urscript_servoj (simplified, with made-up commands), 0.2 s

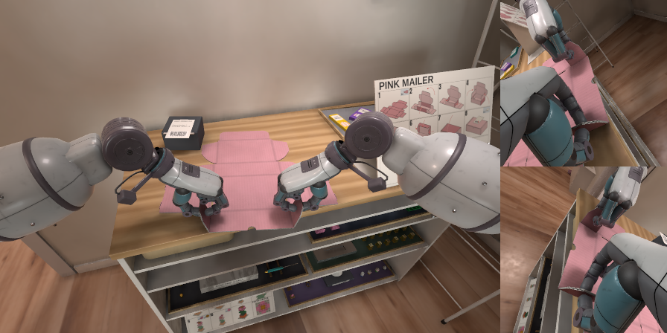R joints 82 51 -56 115 88 -69 -34, 624 -114 29, 5 0 -100, 7 100 0, 0, tips 24 43 133, 28 66 135, 9 55 87. L joints 83 54 -60 120 83 -64 -23, 609 110 30, 6 1 -100, -20 98 0, 0, tips 24 -43 133, 28 -66 135, 8 -55 86. Torso joints 412. Base. Head 0 41. Camera 229 0 512, 76 0 -66, 0 -100 0
right: servoj([1.4248, 0.8917, -0.9744, 2.0022, 1.5333, -1.2027, -0.5882])
right: rq_move(255)
right: set_thumb([0.024, 0.043, 0.133])
right: set_index([0.028, 0.066, 0.135])
right: set_middle([0.009, 0.055, 0.087])
left: servoj([1.4558, 0.9429, -1.0432, 2.0858, 1.4438, -1.1145, -0.3980])
left: rq_move(255)
left: set_thumb([0.024, -0.043, 0.133])
left: set_index([0.028, -0.066, 0.135])
left: set_middle([0.008, -0.055, 0.086])
set_torso([0.412])
set_base([0.000, 0.000, 0.0000])
set_head([0.0004, 0.7143])

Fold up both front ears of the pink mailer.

right: servoj([1.4194, 0.8896, -0.9790, 2.0337, 1.4839, -1.1843, -0.5025])
right: set_thumb([0.025, 0.048, 0.131])
right: set_index([0.029, 0.063, 0.133])
right: set_middle([0.009, 0.055, 0.083])
left: servoj([1.4584, 0.9453, -1.0367, 2.0521, 1.5005, -1.1284, -0.4936])
left: set_thumb([0.025, -0.048, 0.131])
left: set_index([0.028, -0.062, 0.133])
left: set_middle([0.008, -0.055, 0.082])
set_base([0.000, 0.000, 0.0002])
